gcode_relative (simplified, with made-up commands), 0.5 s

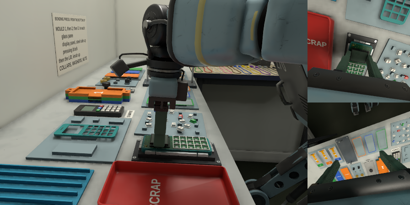R 409 -139 321, 0 0 -100, 0 100 0, 110. L 450 341 40, 3 2 -100, 9 -100 -2, 43. Base. Camera 399 785 250, 14 -94 -31, -99 -15 2

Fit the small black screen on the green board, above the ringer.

T2 G91 G1 X-2.4 Y-2.8 Z-2.5 A0.0 B0.0 C0.0 S39.3
